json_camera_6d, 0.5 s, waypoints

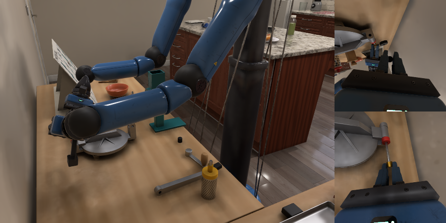R -354 65 975, -13 95 -28, -82 -26 -51, 15. L -324 63 793, -58 17 80, -81 -25 -53, 16. Base. Camera 532, -1 -89 -45
{"right": {"position": [-0.354, 0.065, 0.975], "rotation": [0.561, -0.163, -0.811, -0.818, -0.261, -0.513], "gripper": 0.015}, "left": {"position": [-0.324, 0.063, 0.793], "rotation": [-0.112, 0.952, -0.283, -0.808, -0.254, -0.532], "gripper": 0.016}, "base": [0.000, 0.000, 0.000]}

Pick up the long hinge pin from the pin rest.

{"right": {"position": [-0.351, 0.069, 0.969], "rotation": [0.560, -0.165, -0.812, -0.818, -0.261, -0.512], "gripper": 0.000}, "left": {"position": [-0.324, 0.063, 0.794], "rotation": [-0.112, 0.952, -0.283, -0.807, -0.254, -0.533], "gripper": 0.000}, "base": [0.000, 0.000, 0.000]}
